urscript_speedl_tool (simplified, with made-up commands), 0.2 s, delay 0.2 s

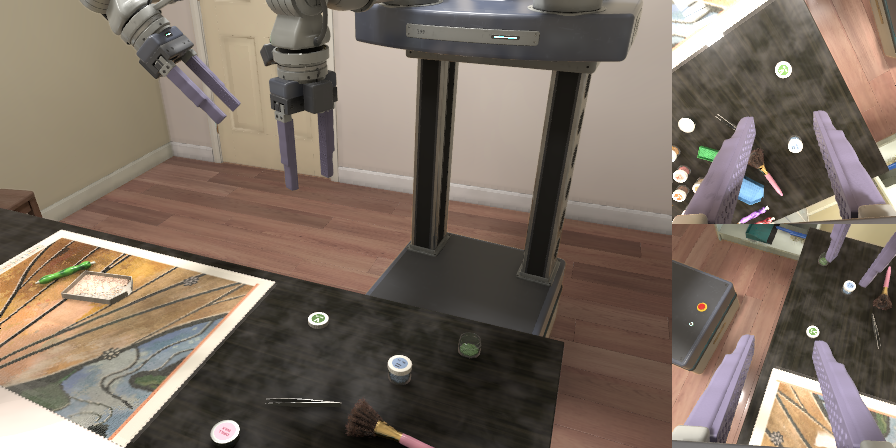R -179 256 823, 66 74 -14, -20 0 -98, 50. L -48 318 707, 0 100 0, 77 0 64, 50. Camera 1227, -2 49 87, 100 4 0

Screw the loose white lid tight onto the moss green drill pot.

right: speedl(in_tool([-0.025, -0.002, 0.033, 0.00, 0.00, 0.00]), a=5)
right: rq_move(96)
left: speedl(in_tool([0.001, -0.003, 0.040, 0.00, 0.00, 0.00]), a=5)
left: rq_move(96)
